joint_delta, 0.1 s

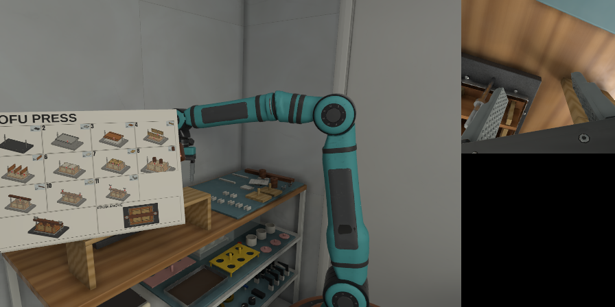R joints -26 4 96 5 82 -107, 618 291 138, -6 6 -100, -74 -67 0, 78. Base. Camera -340 890 489, 73 -65 -22, -66 -75 1

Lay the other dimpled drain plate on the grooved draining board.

R536478534471478588500 B500500500
